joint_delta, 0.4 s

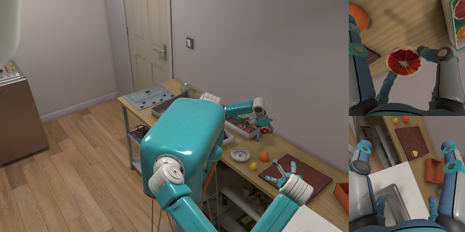R joints 59 44 -22 106 105 -85 67, 426 -95 410, -5 77 -64, 100 3 -4, 126, tips 0 -73 123, 72 0 123, 0 72 123, -72 0 123. L joints -18 46 28 121 39 -98 -22, 277 599 137, 23 28 -93, -93 33 -13, 50, tips 0 30 124, 90 0 114, 0 -33 124, -88 0 116. Torso joints 523. Base. Camera 363 -915 1172, -34 77 -54, 92 39 -3

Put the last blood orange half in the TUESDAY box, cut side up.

R499500500501499500500500 L393411668517547474619485t500495499m500507498r498500498 B500500500
